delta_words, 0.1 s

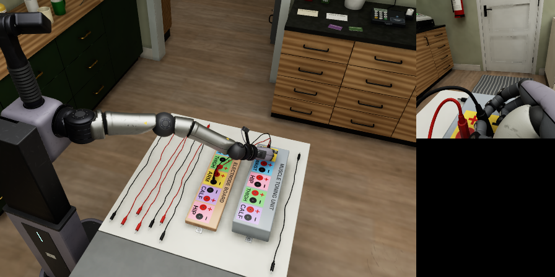R 263 1085 1057, 32 60 74, 92 -1 -39, 0, tips 16 30 89, 16 47 91, 6 38 53, -8 36 47. Base. Camera 1185, 0 69 72, 100 -1 0

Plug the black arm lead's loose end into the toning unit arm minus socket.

R left 1 down 5 near 2 close 1t503522484i505479483m500500500r500500500 B500500500
